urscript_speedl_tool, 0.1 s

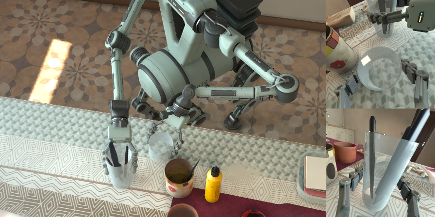R -182 1689 845, 4 18 -98, -100 0 -4, 83. L -45 1744 959, -45 69 -57, -78 0 62, 95. Camera 1781, -2 84 55, 100 2 0

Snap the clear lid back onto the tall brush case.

speedl(in_tool([0.000, 0.000, 0.000, 0.00, 0.00, 0.00]), a=5) # right
rq_move(93) # right
speedl(in_tool([0.040, 0.001, -0.033, 0.00, 0.00, 0.00]), a=5) # left
rq_move(68) # left
